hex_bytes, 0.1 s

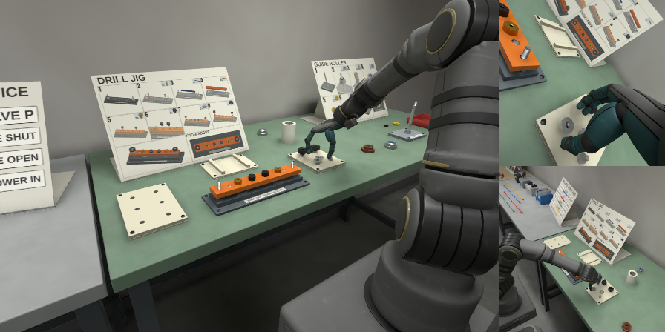R 212 319 745, 0 100 0, -79 0 62, 48, tips 12 9 104, 20 70 106, 5 69 105. Base. Camera 369, 0 44 90, 100 0 0

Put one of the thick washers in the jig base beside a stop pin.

7FF8078358008008007068008278008037DC8018007DF800800800800
